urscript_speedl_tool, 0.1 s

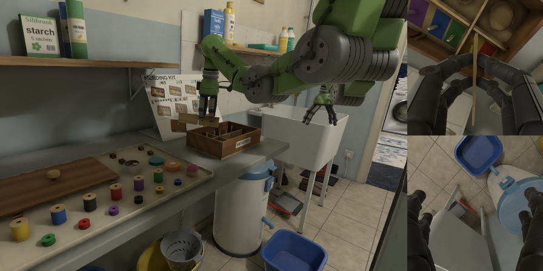R 616 269 1159, 0 100 0, -100 0 -8, 126, tips 18 -74 147, 18 74 147, -18 74 147, -18 -74 147. L 24 206 870, -3 100 5, -20 4 -98, 0, tips 19 7 146, 18 -7 146, -18 -8 146, -18 7 146. Base. Camera 331, 1 31 95, 100 -5 0

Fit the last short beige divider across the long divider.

speedl(in_tool([0.000, 0.000, 0.000, 0.00, 0.00, 0.00]), a=5) # right
rq_move(0) # right
set_thumb([0.000, 0.000, 0.000]) # right
set_index([0.000, 0.000, 0.000]) # right
set_middle([0.000, 0.000, 0.000]) # right
set_ring([0.000, 0.000, 0.000]) # right
speedl(in_tool([0.153, -0.108, 0.002, -0.07, 0.05, 0.74]), a=5) # left
rq_move(255) # left
set_thumb([0.000, 0.000, 0.000]) # left
set_index([0.000, 0.000, 0.000]) # left
set_middle([0.000, 0.000, 0.000]) # left
set_ring([0.000, 0.000, 0.000]) # left
set_base([0.000, 0.000, 0.00])
